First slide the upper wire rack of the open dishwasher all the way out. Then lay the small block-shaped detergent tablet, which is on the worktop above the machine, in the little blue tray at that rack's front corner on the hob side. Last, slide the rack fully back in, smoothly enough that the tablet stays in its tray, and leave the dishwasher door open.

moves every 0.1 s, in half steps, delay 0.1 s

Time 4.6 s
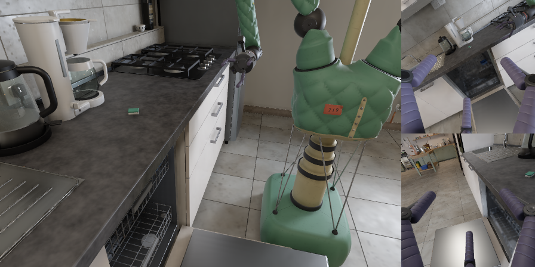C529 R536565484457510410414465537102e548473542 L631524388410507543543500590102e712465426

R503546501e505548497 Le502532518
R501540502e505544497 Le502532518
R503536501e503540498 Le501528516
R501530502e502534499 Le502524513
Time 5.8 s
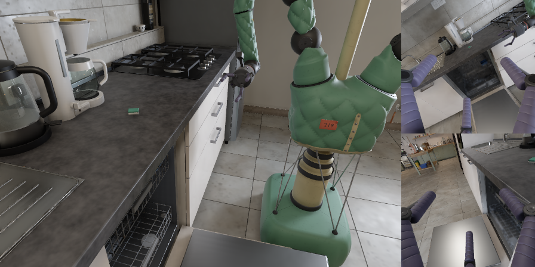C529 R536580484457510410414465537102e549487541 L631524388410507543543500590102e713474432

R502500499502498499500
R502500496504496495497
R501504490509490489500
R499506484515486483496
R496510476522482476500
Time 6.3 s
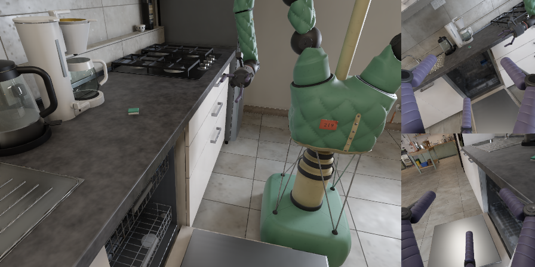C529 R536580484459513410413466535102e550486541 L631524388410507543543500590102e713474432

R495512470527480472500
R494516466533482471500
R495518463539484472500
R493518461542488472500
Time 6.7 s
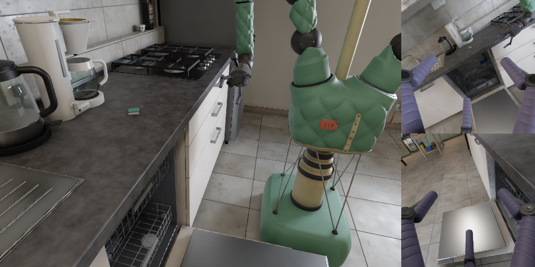C529 R535583478473532409405477520098e555475533 L631524388410507543543500590102e713474432

R491518461544490476497
R488520457545496477500
R486520454544500480496
R486522449546506482500
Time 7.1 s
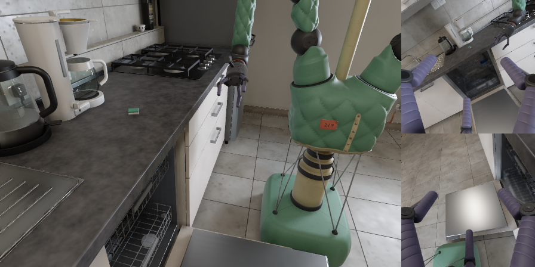C529 R534586472483553417402486511096e560468528 L631524388410507543543500590102e713474432

R483520449545510485500
R481522446546516486500
R480522444546522489497
R480524441541528490500
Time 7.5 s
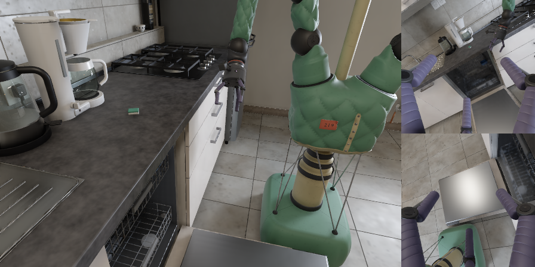C529 R531590464486573434401492512094e564464523 L631524388410507543543500590102e713474432

R479526439538532492500
R479528439533536492500
R477530441529538493497
R477532441523542492500
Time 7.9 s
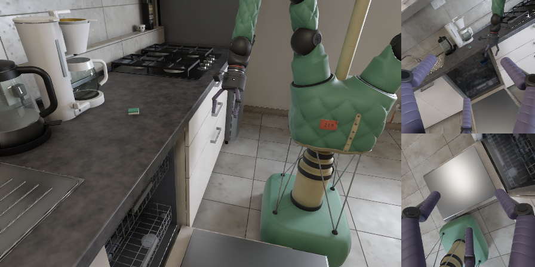C529 R526596453480588457405493529089e564468514 L631524388410507543543500590102e713474432

R476534442518544495500e515572454
R471538442513548498500e511576452
R468540444508548504497
R466540446503550508500
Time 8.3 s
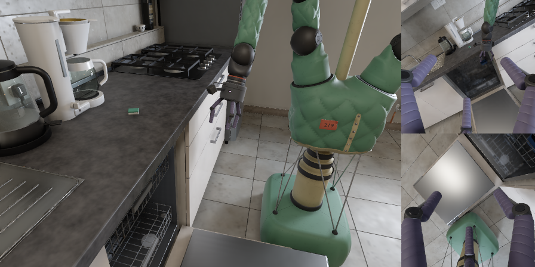C529 R522602443475593472414492551086e566479507 L631524388410507543543500590102e713474432

R467540450499548513500
R465540454496546519500
R464542457495544525497
R465542461493542529500e518590455
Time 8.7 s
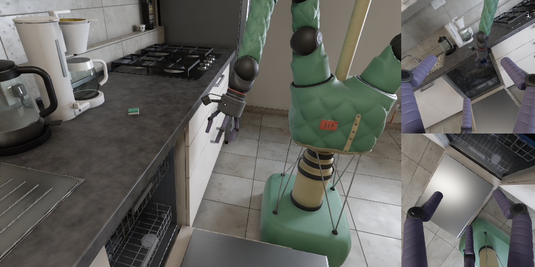C529 R517608436465591480429488569085e568489501 L631524388410507543543500590102e713474432

R464540464493538533500e512586449
R465540468492534539500e505578446
R466538470493530540500e502580441
R467538472493526543500e501584440
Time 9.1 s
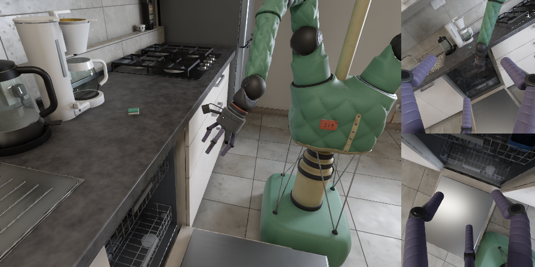C529 R512615429447584487449480584082e570503494 L631524388410507543543500590102e713474432

R468536473492524546497e499586436
R468534478493520548500e496586436
R470532479493516548496e490584435
R473528482492510546500e490582442
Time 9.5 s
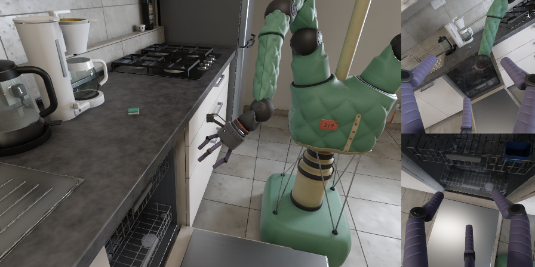C529 R506622425427568494467473591082e570515485 L631524388410507543543500590102e713474432

R478526486493508540500e487570448
R485518488495504532500e488558457
R490510492495502522500e488540467
R495504496497500514500
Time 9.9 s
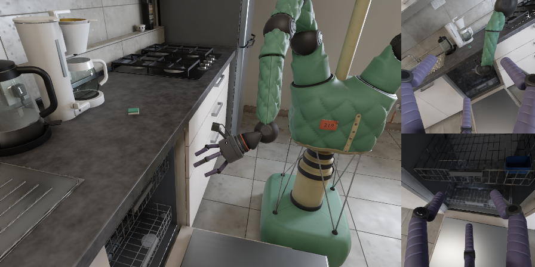C529 R502626422413550497479470593078e568526476 L631524388410507543543500590102e713474432

R498502501
hold
hold
hold
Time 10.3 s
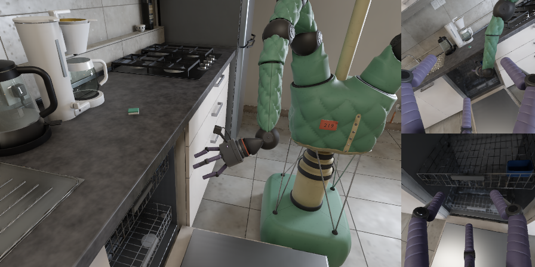C529 R502627422411544496481470594078e567529474 L631524388410507543543500590102e713474432

hold
hold
R501494502
hold
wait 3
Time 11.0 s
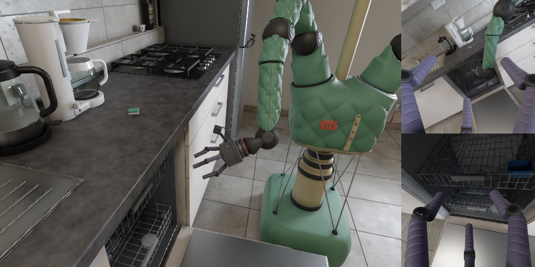C529 R502627422411545496481470594078e567529474 L631524388410507543543500590102e713474432

R492502503502500499500
R483508504501500497500
R466522506499500496500
R448536505500500493500
R430554506500500493500
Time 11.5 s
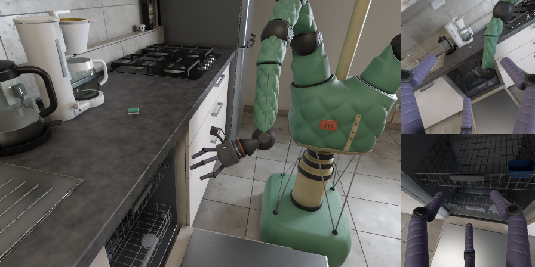C529 R498629422411546496481470594078e566530474 L631524388410507543543500590102e713474432

R413568507501500490500
R405576508499500488500
R397578508501500487500
R392570507499500488500
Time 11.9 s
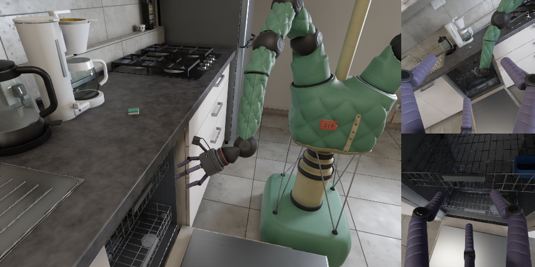C529 R483642423414551497480471593078e558541473 L631524388410507543543500590102e713474432

R386558506501500490500
R382542503
R386528501
R399522500499498498500
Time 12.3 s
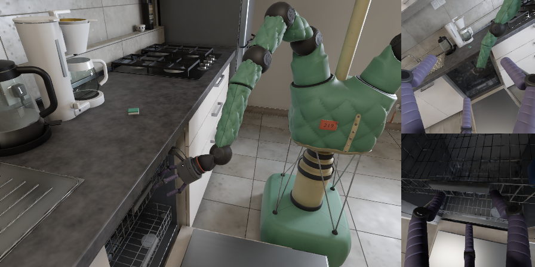C529 R466650423416555498479471593078e552550472 L631524388410507543543500590102e713474432

R418522499
R442520500
R461516499
R480508499
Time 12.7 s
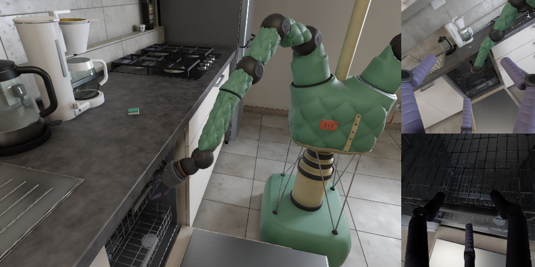C529 R452655423417555497478472593078e546560472 L631524388410507543543500590102e713474432

R493502500
hold
R501496502498500501460
R501496502500500500460
R501496502500500500460
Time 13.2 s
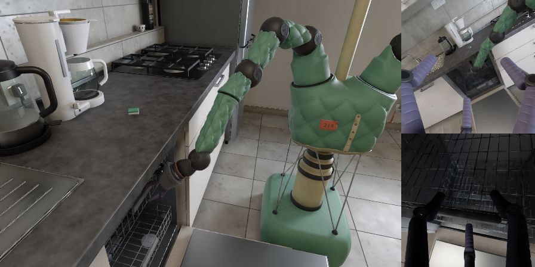C529 R451656423417555497478472593078e546562472 L631524388410507543543500590102e713474432

hold
R501494502500500500460
R501494502500500500460
R498492501498500501474
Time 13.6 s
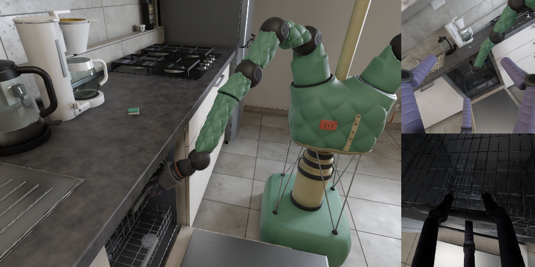C529 R451656423417556497478472593044e546562472 L631524388410507543543500590102e713474432

hold
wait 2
R506494498
R517494496
R537494490
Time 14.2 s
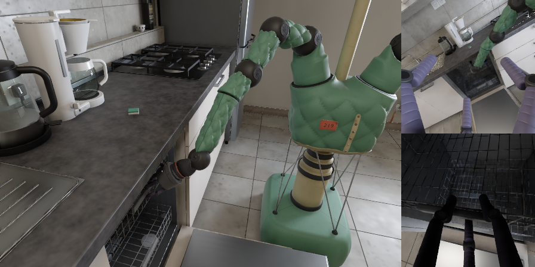C529 R452656423417556497478473594042e545561472 L631524388410507543543500590102e713474432

R561494484
R592494475
R612494469
R627494464
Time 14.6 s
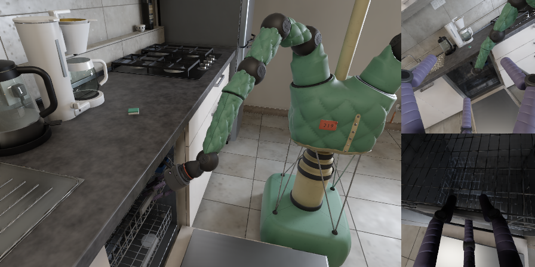C529 R461656420417556496478473594042e548559471 L631524388410507543543500590102e713474432

R635494461
R639494461
R641494459
R643494458
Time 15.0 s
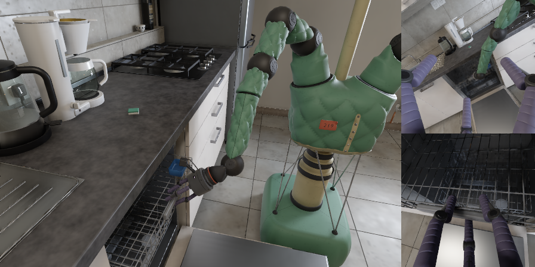C529 R481656414417556496477473594042e556554467 L631524388410507543543500590102e713474432

R643494458
R643494458
R643494458
R643494458501500502500
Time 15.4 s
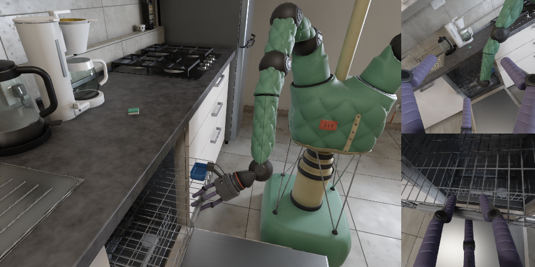C529 R503656408417556496478473594042e565552462 L631524388410507543543500590102e713474432

R643494458e577506464
R644494457
R643494458
R639494461
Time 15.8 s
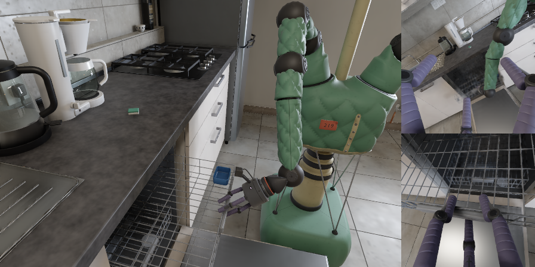C529 R528656401417556497478472594042e579551455 L631524388410507543543500590102e713474432

R630494462
R615494467
R597494472
R571494480
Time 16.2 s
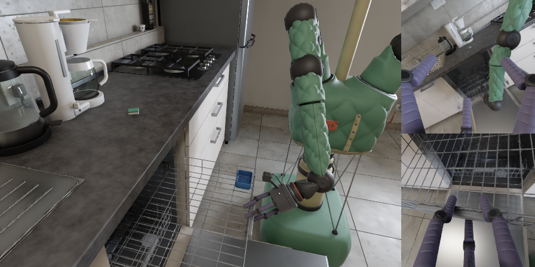C529 R546656396417556497478472594042e588552451 L631524388410507543543500590102e713474432

R548494485
R526494492
hold
hold
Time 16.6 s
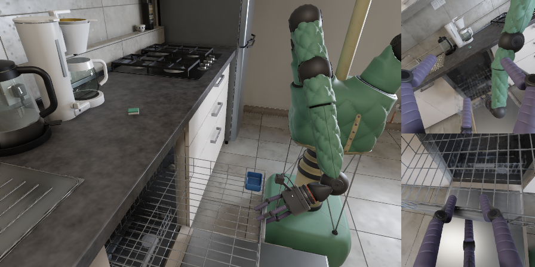C529 R553656394417556498478472594042e593553449 L631524388410507543543500590102e713474432

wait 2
R502494499498498501528
R500494500
hold
R499494498
hold
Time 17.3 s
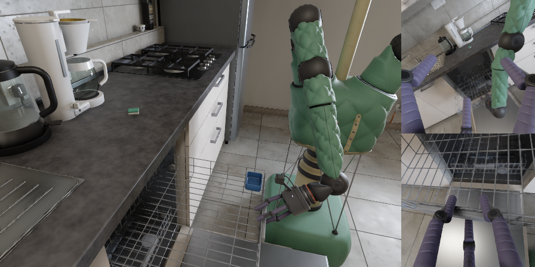C529 R553655394417555497478472594050e594553449 L631524388410507543543500590102e713474432

hold
R498498504 L499496503
hold
hold
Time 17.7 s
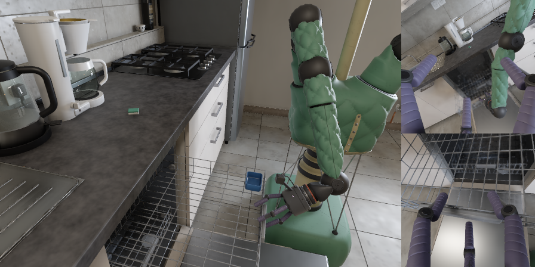C529 R553656394417555497478472593070e593553449 L631524388410507543543500590102e713474432

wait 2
R508490502 L499498503
R518482502
R528458503
R528432503503500501497
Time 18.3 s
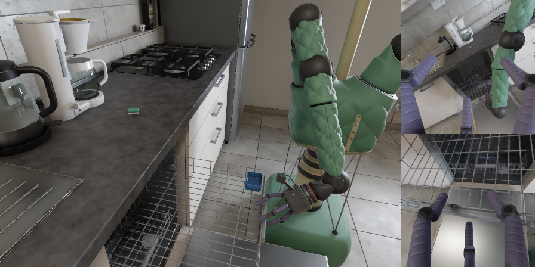C529 R554654394417555497478472593070e594552449 L631524388410507543543500590102e713474432

R514400507509494499500
R491380516516490499500
R461374528521484498500
R435380543525482498500
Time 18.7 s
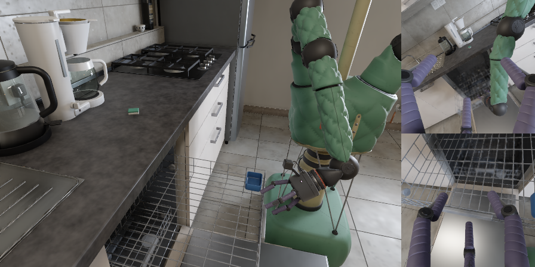C529 R556639395417556496474468591070e594540451 L631524388410507543543500590102e713474432

R420386553526480500500
R413390557528480498500
R413392557529478500500
R412392558529478500497
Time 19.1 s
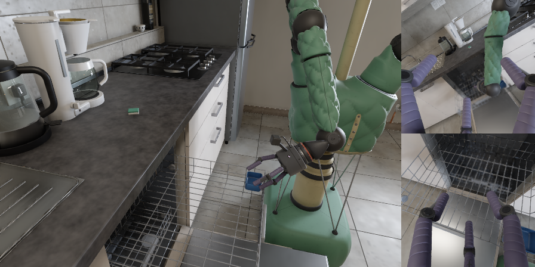C529 R542619404418557494462455581067e583517463 L631524388410507543543500590102e713474432

R412392558529476500500
R412392558531476499500
R410392557531476499500
R410396560532476501500
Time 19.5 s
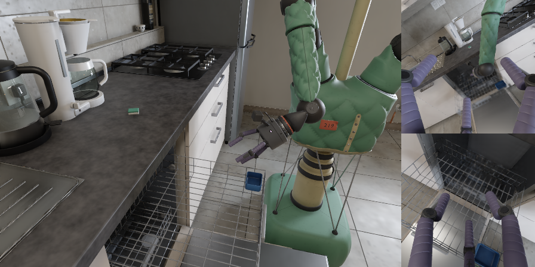C529 R530605411419559492453444568064e578505472 L631524388410507543543500590102e713474432

R407400559532474501500
R404406561532474501497
R398414563532472501500
R392420565533472500496e479450574
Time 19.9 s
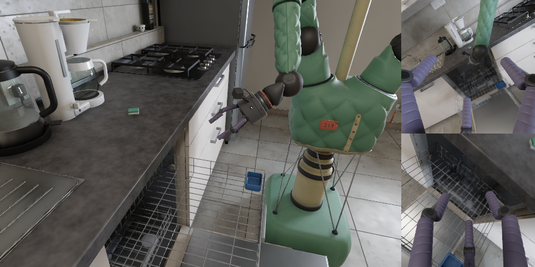C529 R513588422421560491443433548064e571489489 L631524388410507543543500590102e713474432

R387430568533472500500e479460566
R382438568532472501500e477464559
R381450569532472501500
R378460569530472502500
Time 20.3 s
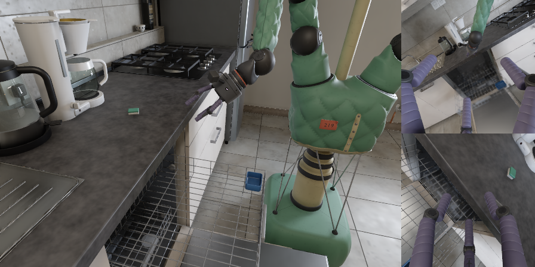C529 R497579431422562490438427528060e569484497 L631524388410507543543500590102e713474432

R374470571529472500500
R374480571527474501496
R372488571526476502500
R375498568523478502500
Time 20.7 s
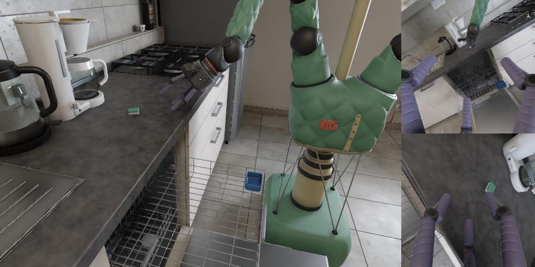C529 R476575442424563488436424506060e564480503 L631524388410507543543500590102e713474432

R383504563520480501500
R398504556516484502500
R423504544
R448500530
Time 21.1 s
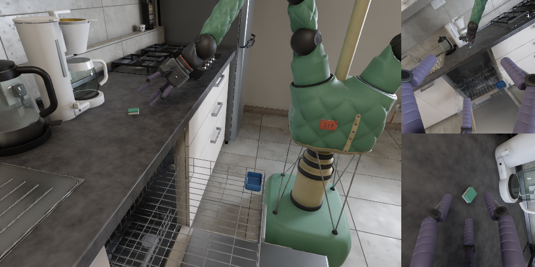C529 R458576451425565487436424491056e556482505 L631524388410507543543500590102e713474432

R473498518
hold
hold
hold
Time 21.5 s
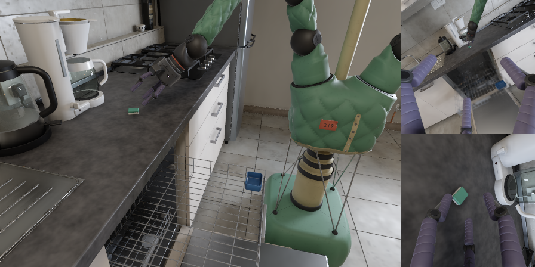C529 R452577454425564487436423490056e553483505 L631524388410507543543500590102e713474432

hold
hold
hold
R504496499
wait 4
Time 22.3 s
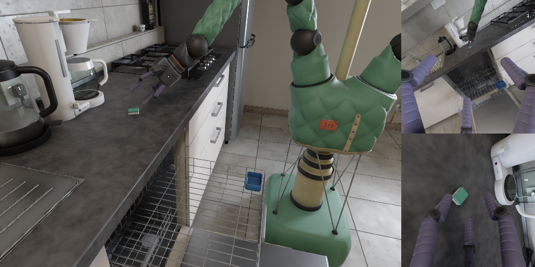C529 R453577454425564487437423490056e553483505 L631524388410507543543500590102e713474432

R497500499500500500490
R490506499
R476518497
R462528494500498500500
R454536492
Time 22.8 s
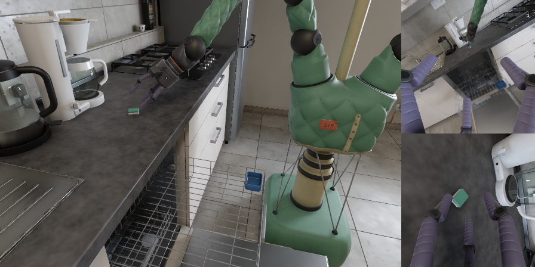C529 R450579453425564487436424490055e551485505 L631524388410507543543500590102e713474432

R453536490
R462530494
R473520496
hold
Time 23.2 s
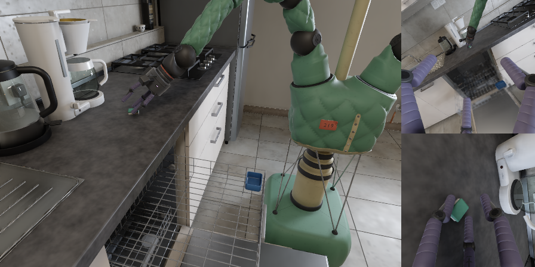C529 R443585452425565486436424489046e545491501 L631524388410507543543500590102e713474432

R496502501
hold
R501496502500500500472
hold
hold
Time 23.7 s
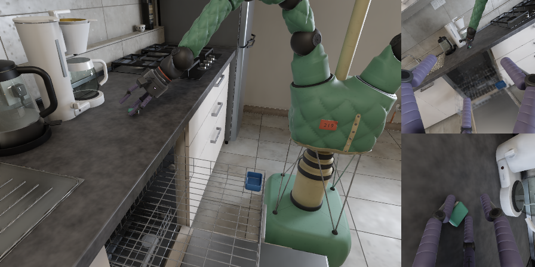C529 R442586452425564486436424489046e544493501 L631524388410507543543500590102e713474432

hold
R503496501
hold
hold
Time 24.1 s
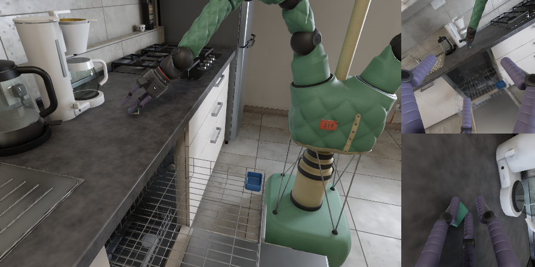C529 R441586452425565486436424489030e544493501 L631524388410507543543500590102e713474432

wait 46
R506488501
R509476503
R517456503
R521440506
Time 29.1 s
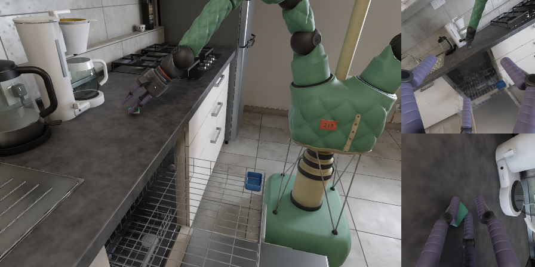C529 R442584452425565486436424489030e544492501 L631524388410507543543500590102e713474432

R521440506
R518452505
R511472502
hold
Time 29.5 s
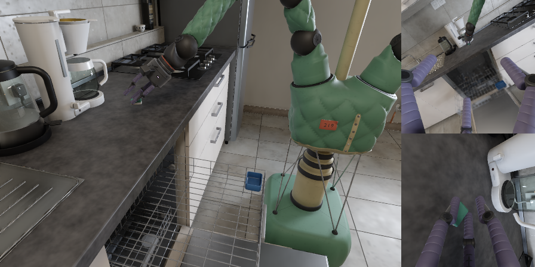C529 R445576452425565486436424489030e547486503 L631524388410507543543500590102e713474432

hold
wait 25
R514494500
R528494498
R555492492501502502500
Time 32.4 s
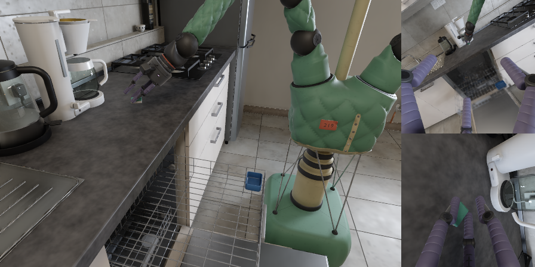C529 R445575452425565486436424489030e548485503 L631524388410507543543500590102e713474432

R583494488501506502500
R610492482500510500500
R633492479500512500500
R643494477500512500500e562478502
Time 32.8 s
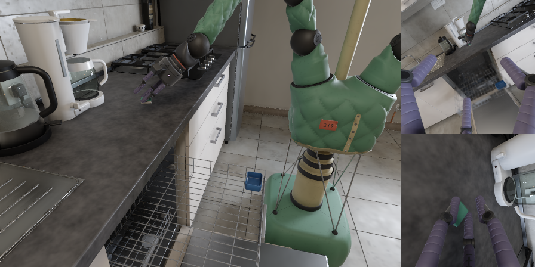C529 R456575450424564488437423490030e554482504 L631524388410507543543500590102e713474432

R648498477500514500500e559484499
R649506478500516500500
R649514478502516499500
R647526479502518499500
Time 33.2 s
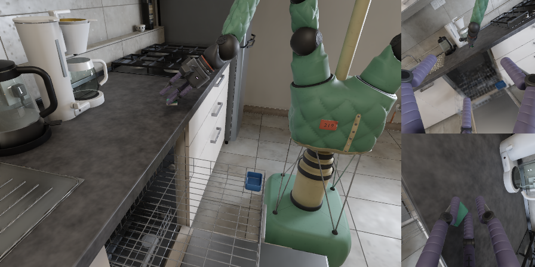C529 R479575446423564493436423495030e564478505 L631524388410507543543500590102e713474432

R644536482502518499500
R640550484500518500500
R636560484500518500500
R631572488500518500500
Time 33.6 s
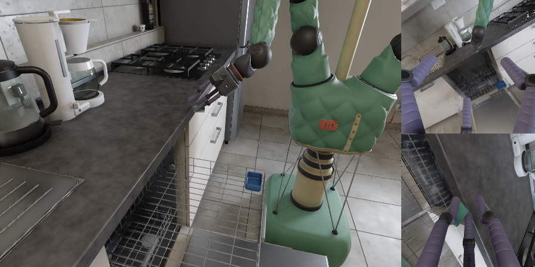C529 R502580443423564501436423501030e569479501 L631524388410507543543500590102e713474432

R624580488500518500500
R618590489500518500500
R612596491500516500500
R608602493500516500500
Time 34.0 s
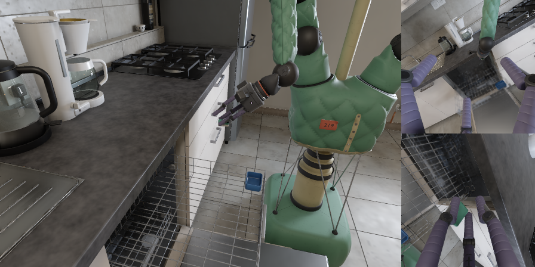C529 R522593441424564508436423508030e572485491 L631524388410507543543500590102e713474432

R607606494500516500500
R601610493500514500500
R595614495499514498500
R582620496499514498500
